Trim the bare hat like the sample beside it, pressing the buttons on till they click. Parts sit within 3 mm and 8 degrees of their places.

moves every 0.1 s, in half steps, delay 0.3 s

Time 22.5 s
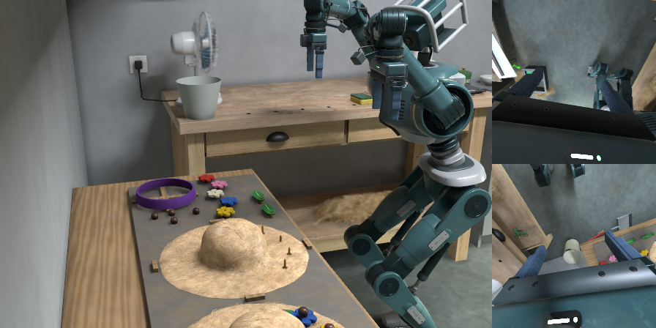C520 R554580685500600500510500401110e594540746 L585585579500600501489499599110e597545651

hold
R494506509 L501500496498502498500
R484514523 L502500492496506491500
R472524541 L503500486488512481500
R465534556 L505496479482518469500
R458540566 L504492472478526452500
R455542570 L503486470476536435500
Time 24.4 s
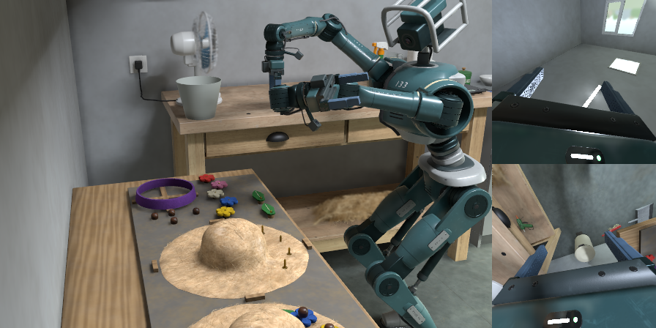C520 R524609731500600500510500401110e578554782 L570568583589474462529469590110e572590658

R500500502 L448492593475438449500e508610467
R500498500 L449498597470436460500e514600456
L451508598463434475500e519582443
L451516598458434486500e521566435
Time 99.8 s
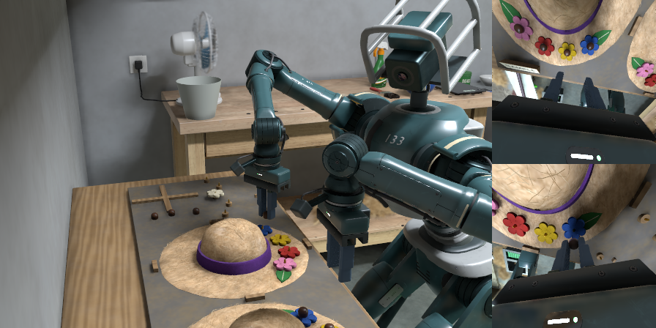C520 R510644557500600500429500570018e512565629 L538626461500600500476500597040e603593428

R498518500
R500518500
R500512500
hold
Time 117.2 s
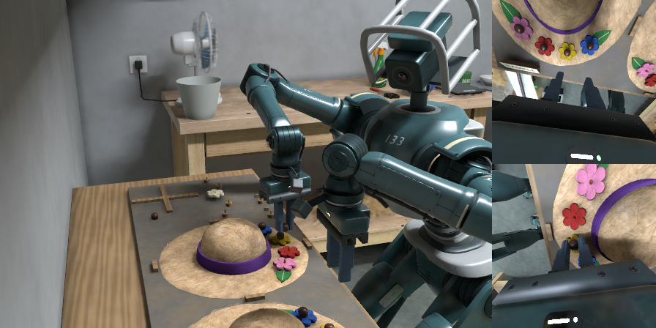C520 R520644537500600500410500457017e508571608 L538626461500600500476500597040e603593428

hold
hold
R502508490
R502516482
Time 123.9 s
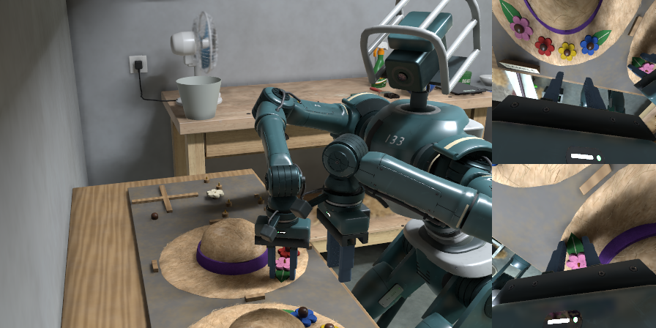C520 R516654504500600500402500519031e515580576 L538626461500600500476500597040e603593428

R488500506500536500500
R490500506500530500500
R493500503500518500500
hold
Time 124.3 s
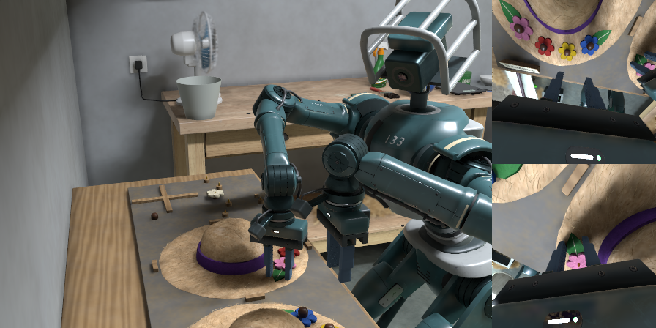C520 R513654505500600500410500543031e516578577 L538626461500600500476500597040e603593428

R500500500
hold
R500500500500500500519
R500500500
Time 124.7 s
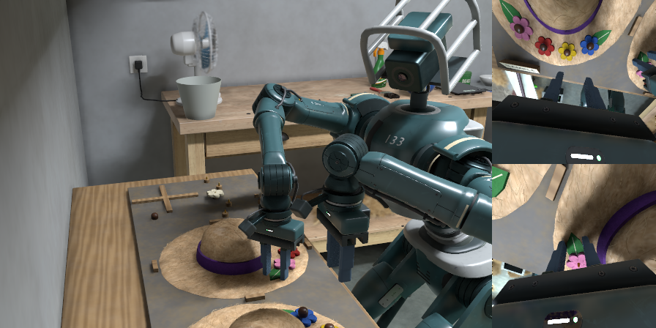C520 R512654505500600500415500553031e516578577 L538626461500600500476500597040e603593428

hold
hold
R500498500
R500484500500502500500
R502468502500508500500
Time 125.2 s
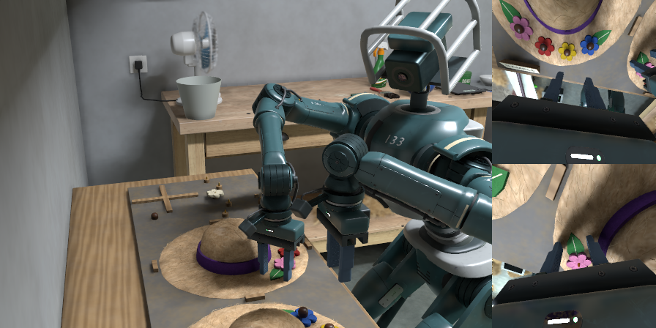C520 R512654505500600500415500553050e516578577 L538626461500600500476500597040e603593428

R505458507500528500500
R511460515500548500500
R519474527502560500500
R523490536502560500500
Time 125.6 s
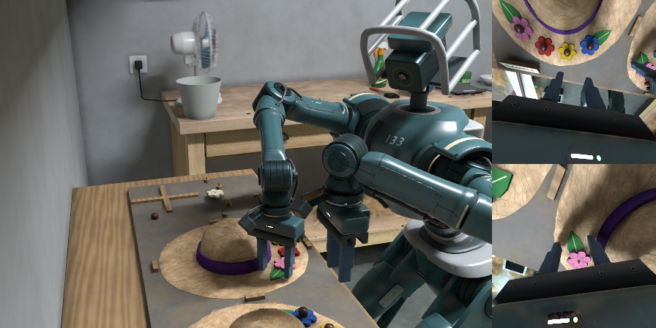C520 R513650506500600500418500557050e516575579 L538626461500600500476500597040e603593428

R523498536500548500500
R518500529500532500500
R511500517500516498500
R505500505
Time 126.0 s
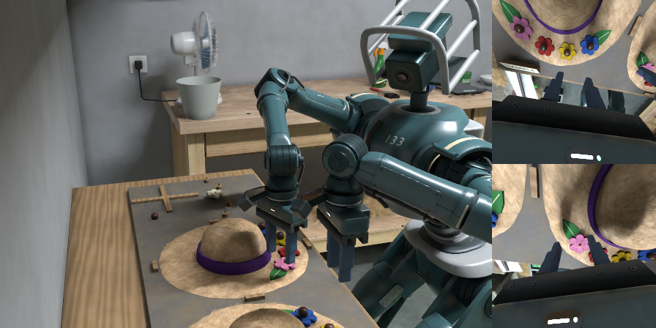C520 R516645511500600500444500583050e517569582 L538626461500600500476500597040e603593428

hold
R500500500500500500500
R500500500
hold
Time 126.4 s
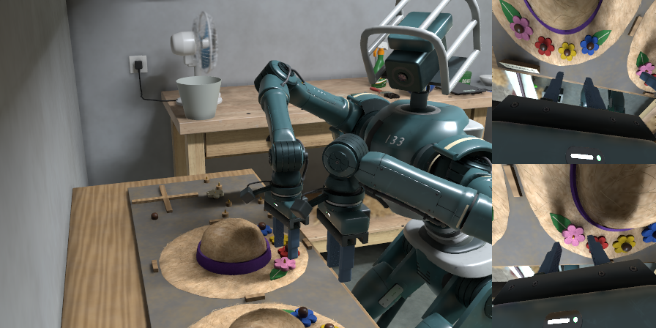C520 R518645515500600500457500590050e517566585 L538626461500600500476500597040e603593428

R500504500500500500507
R500518500
R502534500
R502538500
R500532500
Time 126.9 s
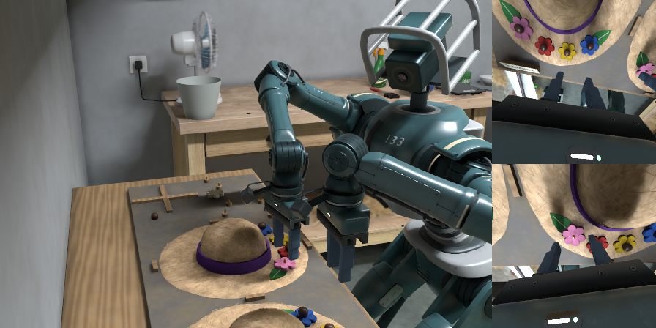C520 R518646515500600500457500590057e517566585 L539626461500600500476500597040e603593428

R500520500
hold
hold
hold
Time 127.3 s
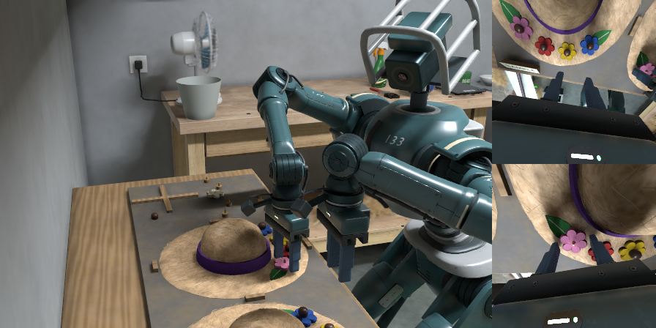C520 R519653515500600500457500590057e516569584 L538626461500600500476500597040e603593428

R500500500500502500486
hold
hold
hold
R500498500
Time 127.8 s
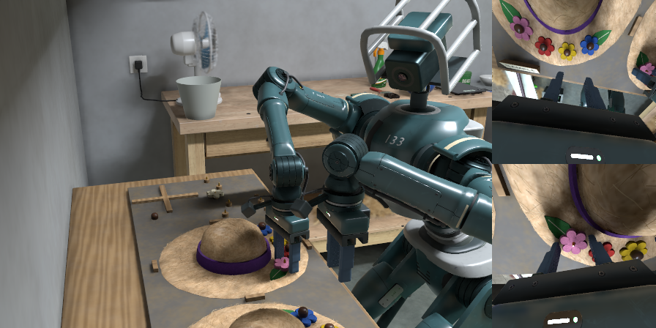C520 R519653515500600500458500591051e516569584 L538626461500600500476500597040e603593428

R500496500
R500496500500490500500
R500498500500474500500e500500500
R498500500500460500500
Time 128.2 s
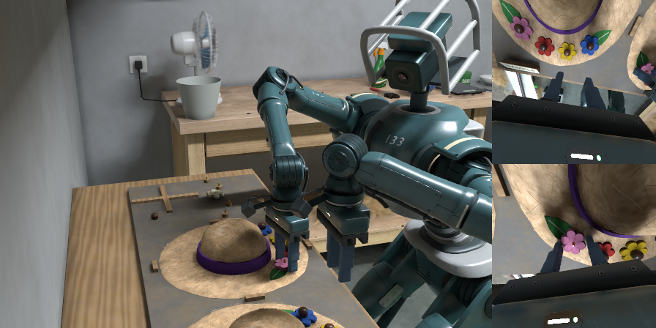C520 R519653515500600500458500591045e516569584 L538626461500600500476500597040e603593428

R498500500500454500500
R500502500500462500500
R500502500500480500500
R500502500
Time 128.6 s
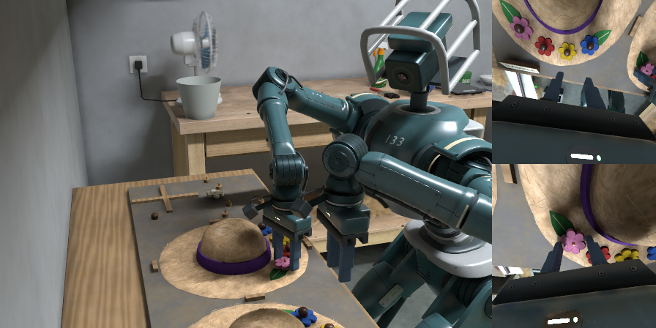C520 R519652515500600500440500580045e516569584 L538626461500600500476500597040e603593428

hold
hold
R500500500500500500508
hold
hold
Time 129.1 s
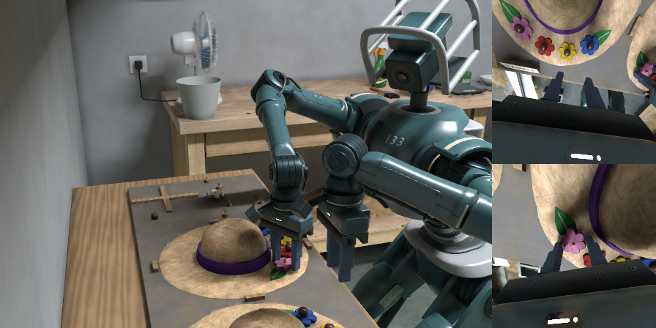C520 R519653515500600500430500571045e515571584 L538626461500600500476500597040e603593428

hold
R500492500
R500474500
R505460513
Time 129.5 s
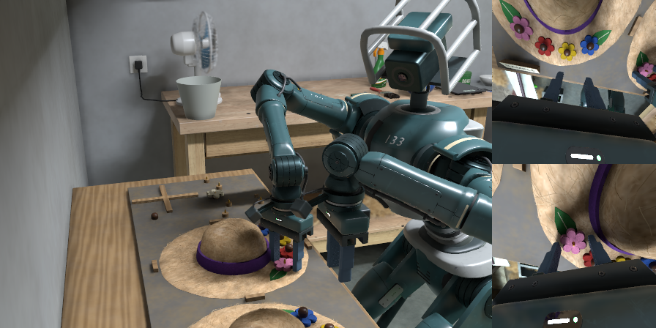C520 R519653515500600500430500571053e515571584 L538626461500600500476500597040e603593428

R514452538
R520458566
R518470592
R506480608
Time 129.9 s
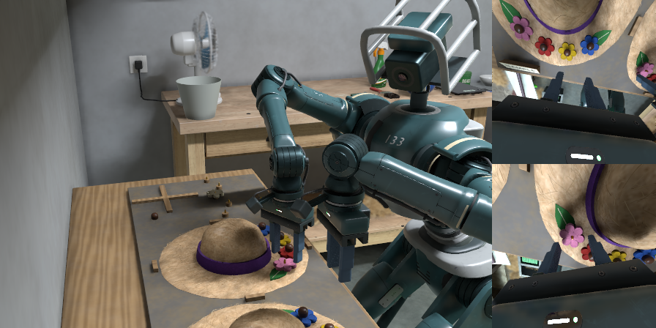C520 R519647517500600500430500571053e515568586 L538626461500600500476500597040e603593428

R484484613
R461488608e498488608
R440492599
R425494587
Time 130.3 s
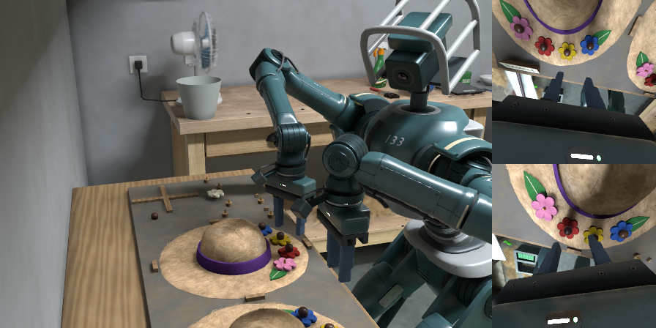C520 R522640536500600499430500571053e514561603 L538626461500600500476500597040e603593428

R411496574502498500500
R400498561
R395500554
R394502552
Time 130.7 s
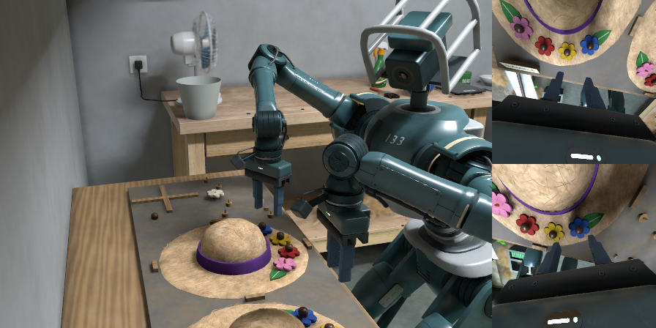C520 R508639556500600500430501571053e514561626 L538626461500600500476500597040e603593428

R394506550
R395508548e492522508
R393510547e490522500
R393510547500498502500
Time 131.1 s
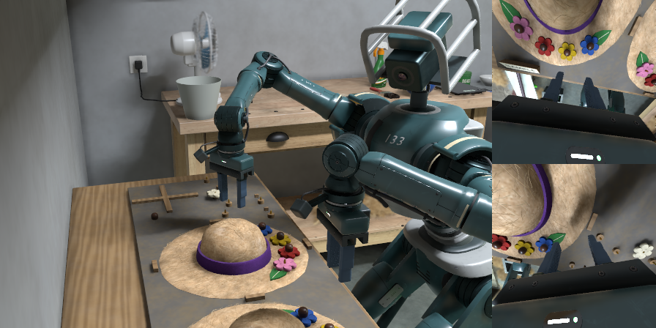C520 R483639569500600500429500571053e512569637 L538626461500600500476500597040e603593428

R393516547
R400516545
R407516540
R423514532
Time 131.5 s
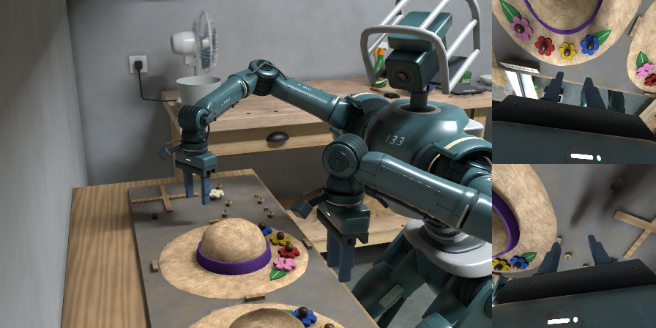C520 R464641578500600500429500570053e510573636 L538626461500600500476500597040e603593428

R446512522
R467506511
R487502503
hold
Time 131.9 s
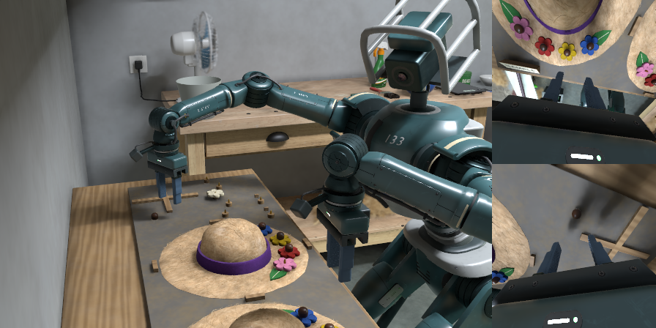C520 R444645587500600500429500570053e505581630 L538626461500600500476500597040e603593428

hold
hold
R483508484500500500478
R471516467
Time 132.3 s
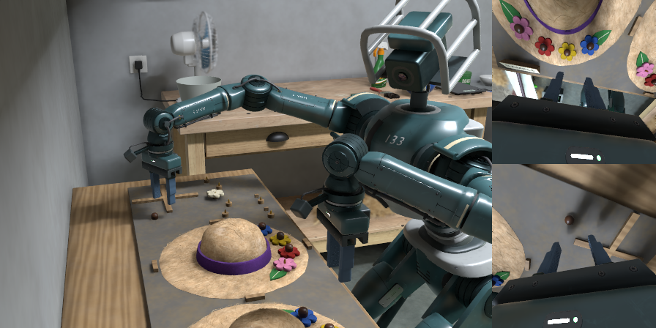C520 R443645588500600500429500570053e505582629 L538626461500600500476500597040e603593428

R473528465
R481534477
R490538490
R497534497
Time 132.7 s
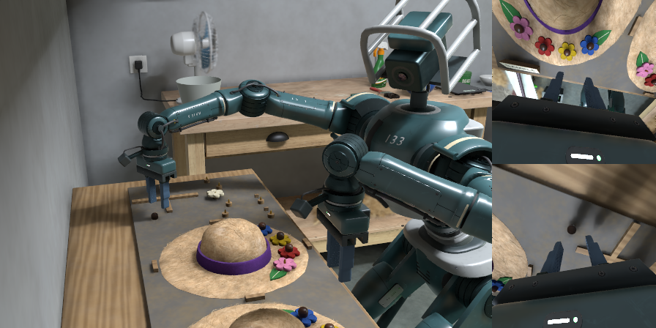C520 R439647583500600500429500570039e503585623 L538626461500600500476500597040e603593428

R500520500
hold
hold
hold
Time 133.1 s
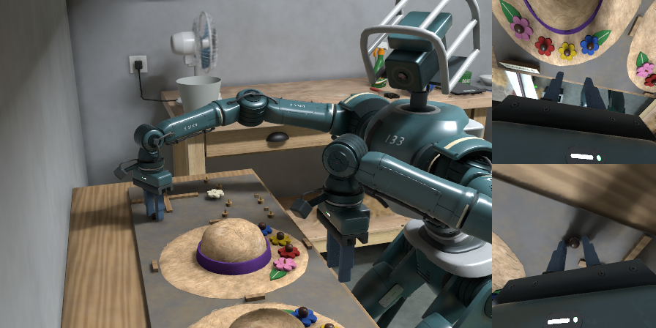C520 R437655581500600500429500570031e502590618 L538626461500600500476500597040e603593428

R500500502500500500478
hold
R500500500
hold
hold
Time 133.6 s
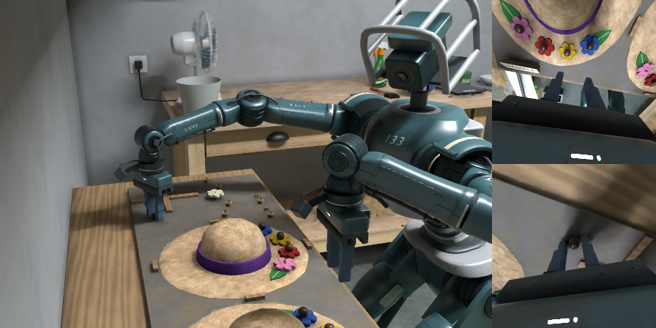C520 R437655582500600500429500570024e502590618 L538626461500600500476500597040e603593428

hold
R500492500
R500474500
R511454496
R531440491
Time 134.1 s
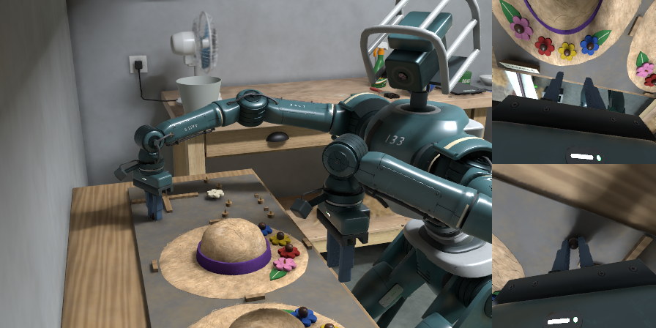C520 R437654582500600500429500570017e502590618 L538626461500600500476500597040e603593428

R559446483e517444541
R586462472e522442548
R606478467
R613482464
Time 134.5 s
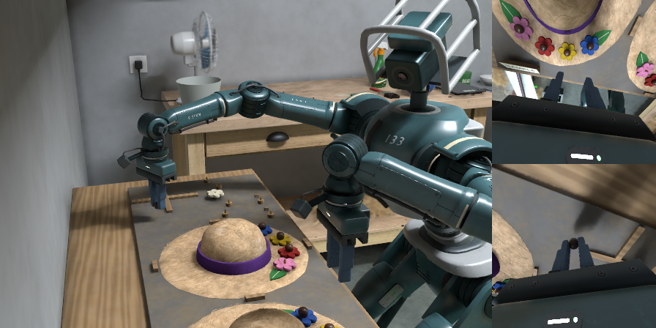C520 R444644579499600500429499570017e504581623 L538626461500600500476500597040e603593428

R613486464
R615490463
R615492463
R615494463e516466500
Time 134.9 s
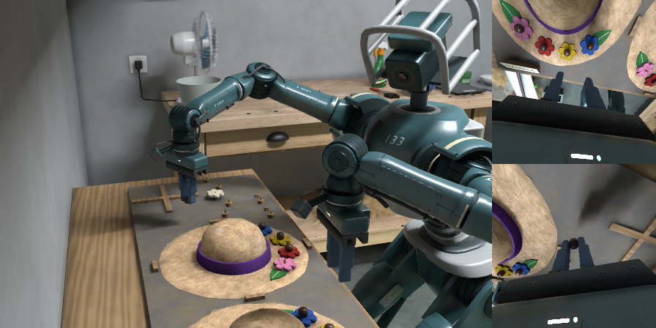C520 R466639572499600500428499570017e509572633 L538626461500600500476500597040e603593428

R614496460
R614498458
R610500451
R603504443
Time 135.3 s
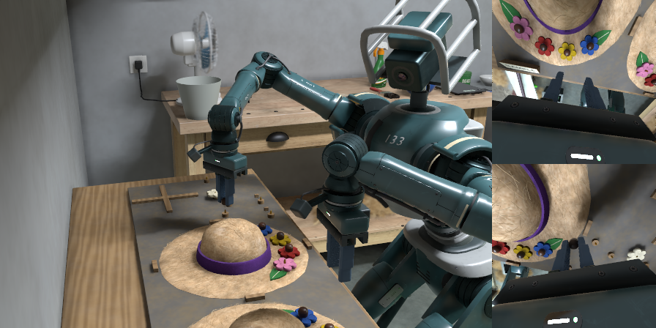C520 R488638565499600500429499570017e512567634 L538626461500600500476500597040e603593428

R594506431
R581510416e505480407
R563512402
R543514391
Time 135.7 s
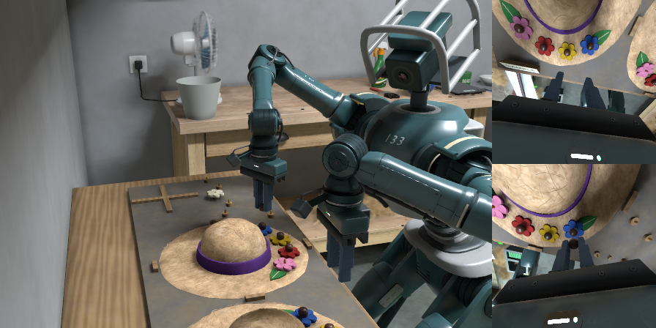C520 R510638555499600500429499570017e514561627 L538626461500600500476500597040e603593428

R523516390
R503516396
R489514413
R488512438
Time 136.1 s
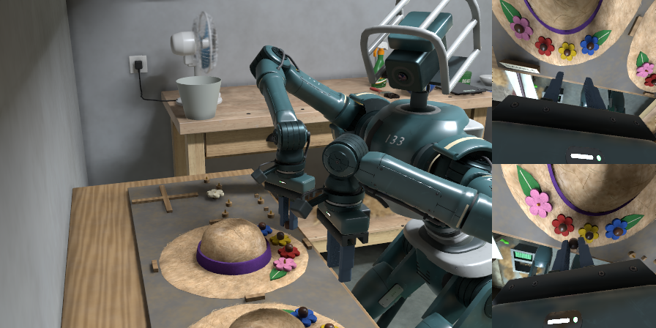C520 R523641533500600501429499570017e515559606 L538626461500600500476500597040e603593428

R490506465
R495502487
hold
hold
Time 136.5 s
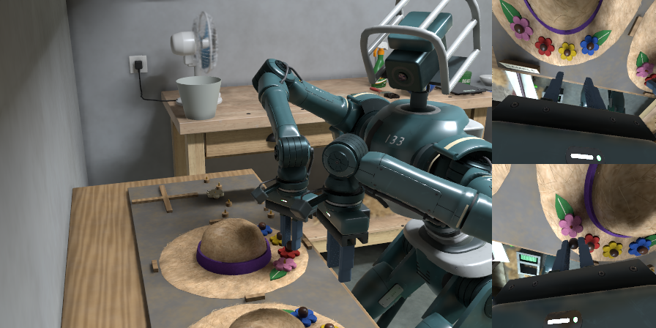C520 R521644517500600500429500570017e516565589 L538626461500600500476500597040e603593428

R487508493
R480516489
R484522490
R493520496
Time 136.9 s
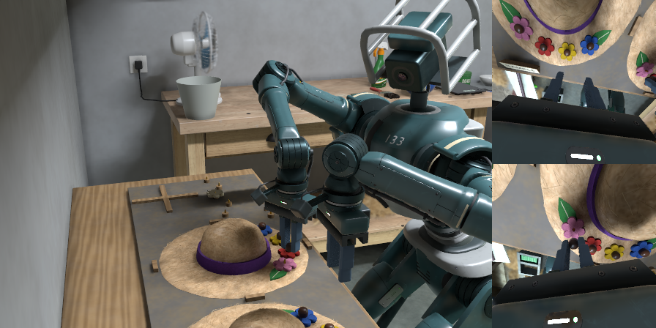C520 R520644516500600500429500570017e516566587 L539626461500600500476500597040e603593428

R498518500
R500518500
hold
R500504500
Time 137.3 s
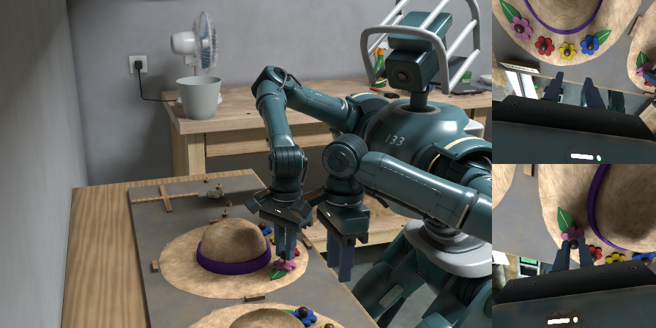C520 R518648514500600500429500570017e515569585 L538626461500600500476500597040e603593428

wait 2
R500508500
R500514500
R500514500
R498516500
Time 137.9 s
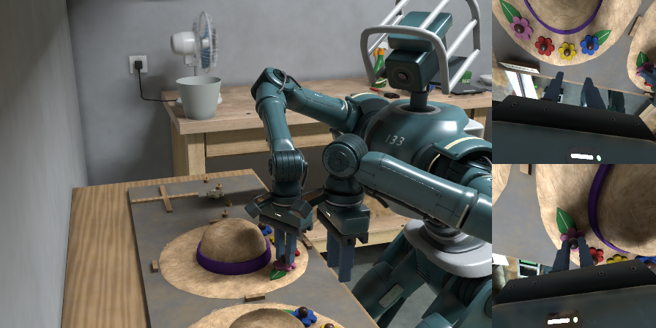C520 R518650514500600500429500570017e515570585 L538626461500600500476500597040e603593428

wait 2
R498510500
R500506500
hold
R498504500
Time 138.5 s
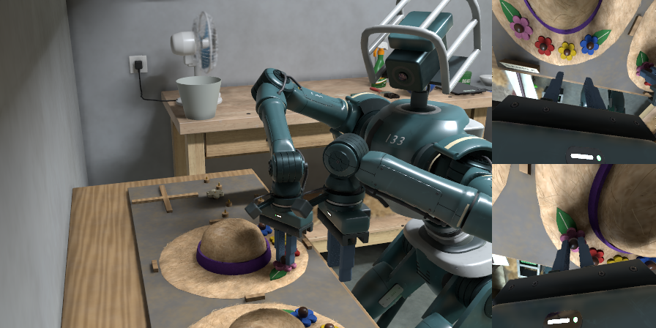C520 R518651514500600500429500570017e515570585 L539626461500600500476500597040e603593428

hold
hold
R500500500
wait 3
R500500500500500500523
hold
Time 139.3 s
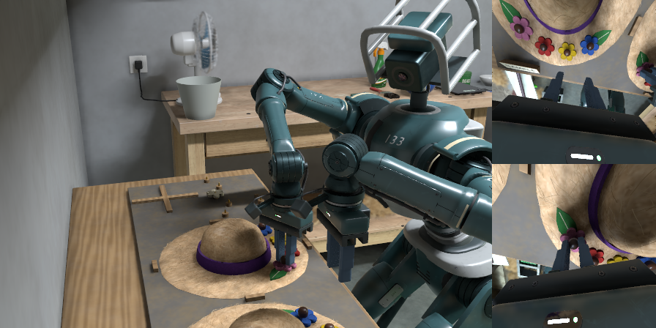C520 R518651514500600500429500570017e515570585 L538626461500600500476500597040e603593428

hold
hold
hold
hold
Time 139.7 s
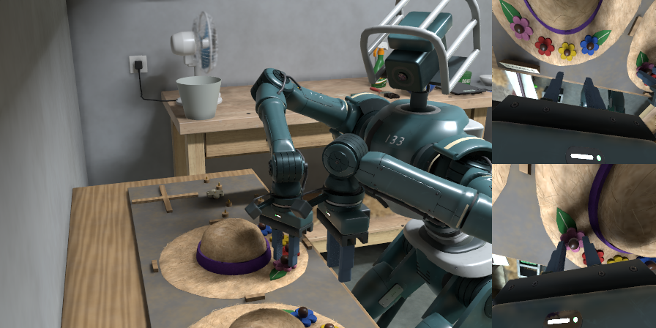C520 R518651514500600500429500570040e515570585 L538626461500600500476500597040e603593428

R500496500
R500482500
R500464502500496500500
R501446506500488500500
R504436517502480500500
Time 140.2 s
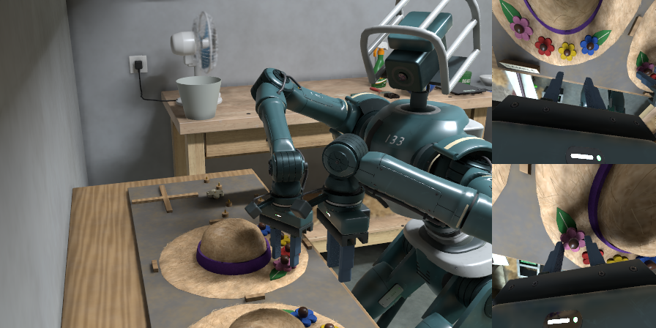C520 R518650514500600500429500570040e515570585 L538626461500600500476500597040e603593428

R510432539502468500500
R517438559500458498500
R520446576500450498500
R522454585500448500500
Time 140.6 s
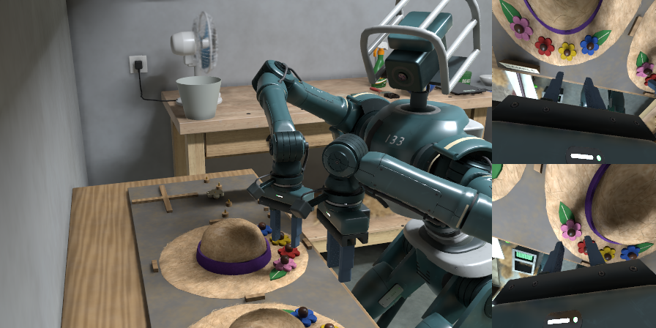C520 R519638517499600500421499562040e516566588 L538626461500600500476500597040e603593428

R525458588500448500500
R524460585502450500500
R523464581502458498500e505490577
R519468570502468498500
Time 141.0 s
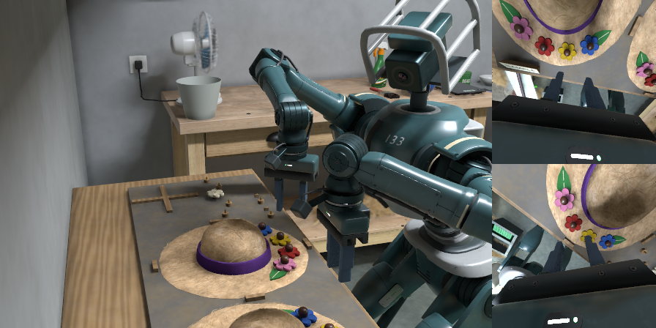C520 R523627533499600500405499530040e514560604 L538626461500600500476500597040e603593428

R513478550500480498500
R507486530500490498500
R505494513502496500500
hold
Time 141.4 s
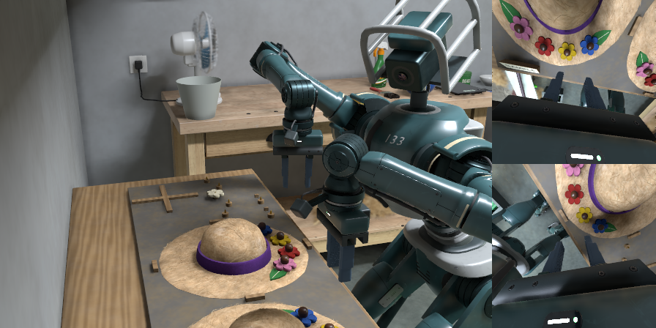C520 R527619549499600500400499502040e515558621 L539626461500600500476500597040e603593428

hold
hold
hold
hold
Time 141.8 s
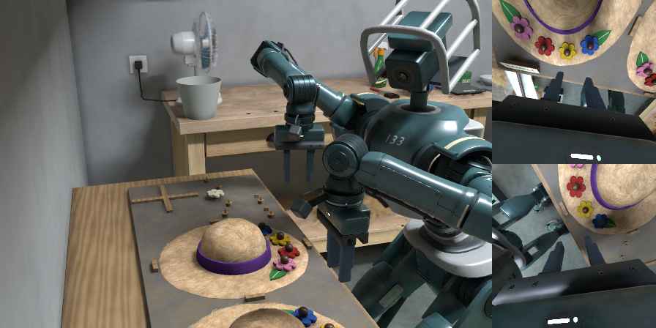C520 R528618552499600500400499499040e515558625 L539626461500600500476500597040e603593428

hold
hold
hold
hold
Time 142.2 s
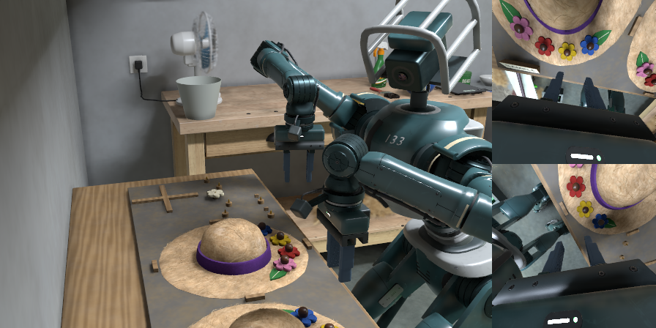C520 R528618552499600501400499499040e515558625 L538626461500600500476500597040e603593428

hold
hold
hold
hold
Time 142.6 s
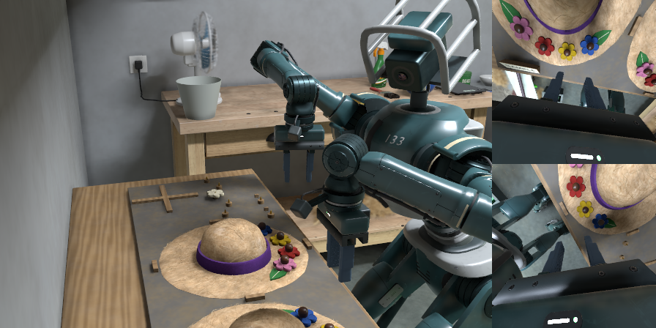C520 R528618552499600501400499499040e515558625 L538626461500600500476500597040e603593428

done
